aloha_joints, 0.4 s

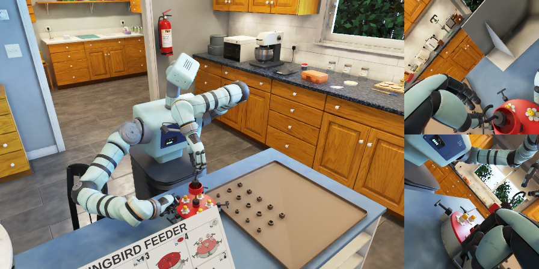R joints 48 62 -19 91 -85 107 74, 477 -231 55, -10 41 -91, -21 88 42, 0, tips 18 37 68, 15 38 104, 5 37 63. L joints 137 23 -82 83 119 -106 126, 486 -133 218, 1 0 -100, -100 -4 -1, 14, tips 12 -26 104, 20 -53 106, 6 -53 105. Torso joints 157. Base. Camera 1172 -576 752, -74 50 -45, 57 82 -1
[2.385, 0.393, -1.425, 1.457, 2.081, -1.855, 2.207, 0.17, 0.012, -0.026, 0.104, 0.020, -0.053, 0.106, 0.006, -0.053, 0.105, 0.839, 1.089, -0.327, 1.589, -1.489, 1.865, 1.298, 0.00, 0.018, 0.037, 0.068, 0.015, 0.038, 0.104, 0.005, 0.037, 0.063, 0.157, 0.000, 0.000, 0.000]

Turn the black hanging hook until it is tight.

[2.385, 0.394, -1.424, 1.457, 2.081, -1.855, 2.207, 0.17, 0.012, -0.026, 0.105, 0.020, -0.053, 0.106, 0.005, -0.053, 0.106, 0.838, 1.070, -0.354, 1.570, -1.500, 1.859, 1.268, 0.00, 0.018, 0.037, 0.067, 0.015, 0.039, 0.104, 0.005, 0.037, 0.063, 0.156, 0.000, 0.000, 0.000]
